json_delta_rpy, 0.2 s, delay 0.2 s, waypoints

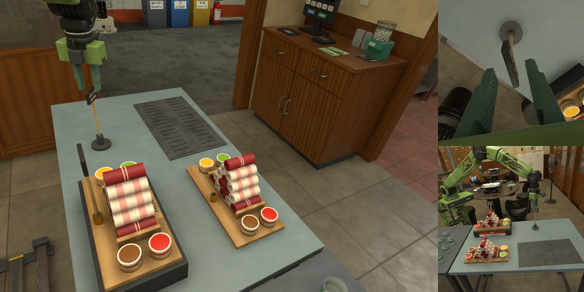R 1047 270 206, 0 0 -100, 14 -99 0, 36. Base. Camera 385 -221 595, 79 11 -60, 21 -97 9

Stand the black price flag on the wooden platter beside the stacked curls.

{"arm": {"position": {"x": 0.3, "y": 0.1, "z": -29.0}, "rotation": {"roll": 0.0, "pitch": -0.1, "yaw": 0.9}}, "base": {"forward": 0.4, "left": 0.4, "turn_left": 0.0}}
